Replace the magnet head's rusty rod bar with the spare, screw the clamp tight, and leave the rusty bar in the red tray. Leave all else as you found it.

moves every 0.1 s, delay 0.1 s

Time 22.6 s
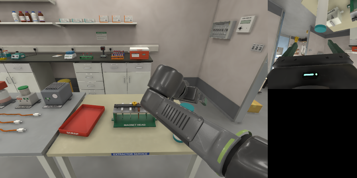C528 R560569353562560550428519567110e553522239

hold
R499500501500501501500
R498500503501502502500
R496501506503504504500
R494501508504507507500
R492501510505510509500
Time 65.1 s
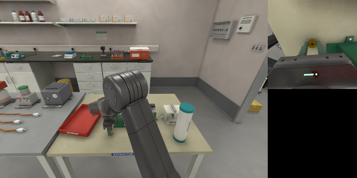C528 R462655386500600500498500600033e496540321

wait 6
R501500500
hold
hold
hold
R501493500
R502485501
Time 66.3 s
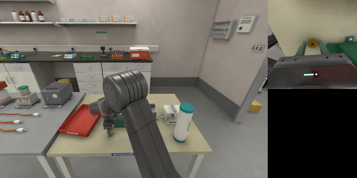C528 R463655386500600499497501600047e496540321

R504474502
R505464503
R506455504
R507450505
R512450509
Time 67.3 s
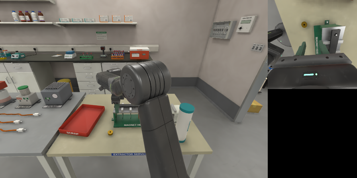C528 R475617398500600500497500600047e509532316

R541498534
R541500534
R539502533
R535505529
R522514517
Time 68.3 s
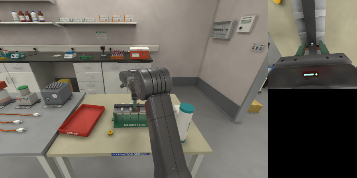C528 R503626422500600499497501600047e516541334

R500499499
hold
R500499499501500500460
R500499499501500500460
R500499498500500500460
hold
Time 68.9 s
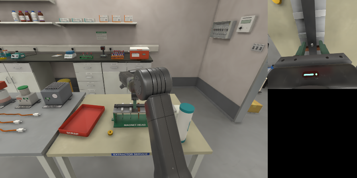C528 R503626422500600500497500600047e516541334

hold
R501499499500500500470
hold
hold
R500499499
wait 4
R500493499
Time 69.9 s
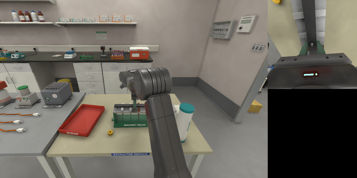C528 R503626422500600500497500600030e516541334

R500486499
R501479498
R502476495
R505480481
R509487465
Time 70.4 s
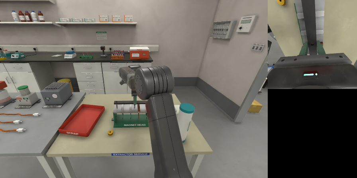C528 R503618420500600500497500600030e517539331

R511492454
R512498449
R513509450
R512519455
R508533468
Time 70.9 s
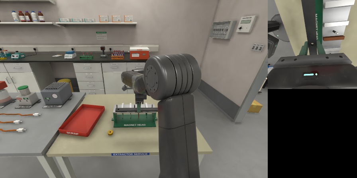C528 R510619396500600500498500600030e523527312

R505544481
R502550491
R502550495
R501546496
R501539497
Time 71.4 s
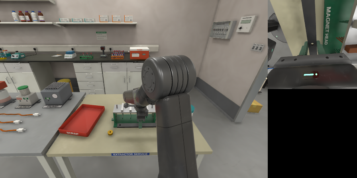C528 R512644388500600500497500600030e522528314

R501528498
R501519499
R501513498
R500509499
hold
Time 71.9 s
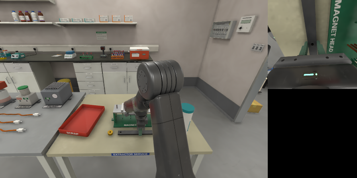C528 R512657388500600500497500600030e519533322

R501500499
hold
hold
R500500499500500500513
hold
hold
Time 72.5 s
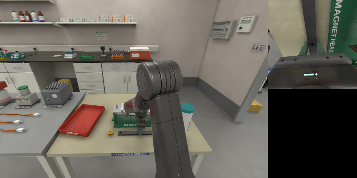C528 R512658388500600500497500600030e519533323

hold
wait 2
R500492499
R500486500501501501487
R500482501502504502500
R500480502503507503500
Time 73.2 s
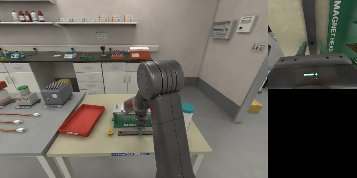C528 R512656388500600500498500600043e519532321

R499479503504511504500
R499480503505515506500
R499481504506516506500
R500480505506516506500
R499480505506516506500
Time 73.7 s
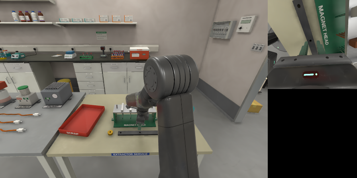C528 R511644390492599509521492598030e523527313

R499481504506516507500
R499480504506516507500
R500480505506516506500
R500480505506515506500
R500480505506515506500
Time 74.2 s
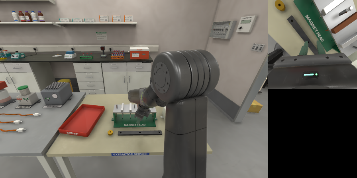C528 R510634393485596524550487585030e527523304

R500481505506516506500
R500482505506516506500
R500484507507516506500
R501486509507516506500
R501489510506516507500
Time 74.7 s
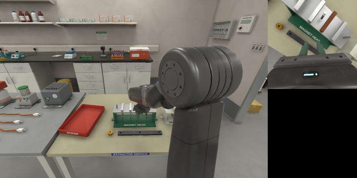C528 R510624397484590540575485565030e529520296

R500492512506516507500
R500495514506515506500
R501497515506516506500
R501500517506516506500
R501502518506516506500
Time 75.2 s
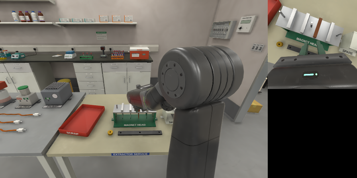C528 R510620404488584554592489538030e529520296

R501503519507516506500
R501503518507516506500
R501504515505514506500
R502504512505511505500
R502507510503507503500
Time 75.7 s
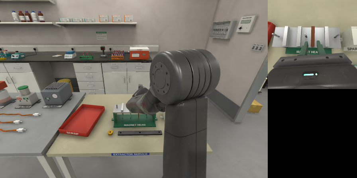C528 R510622414496576564600497509030e526523304

R500509508
R500510506501501501500
R501510503
R501506501
hold
